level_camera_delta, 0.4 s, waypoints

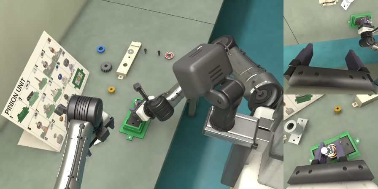R -101 1203 742, -60 67 44, 59 0 81, 27. L -189 886 453, -1 100 9, 60 -6 79, 94. Base. Camera 1285, -5 83 56, 100 6 0

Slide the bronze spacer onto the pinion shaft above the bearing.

R500503500500500500473 L500500500 B500500500
